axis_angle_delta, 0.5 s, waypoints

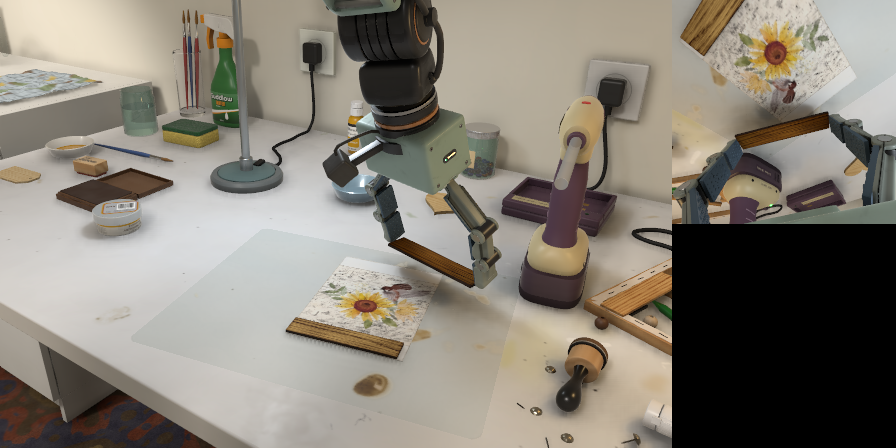R 745 14 43, 34 -8 -94, 25 97 0, 125. Camera 174 -247 374, 74 52 -43, 58 -82 0

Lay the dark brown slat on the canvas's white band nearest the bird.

position: 0.1 5.1 -1.0; rotation: 0.01 0.02 1.00 21.7; gripper: 11.5
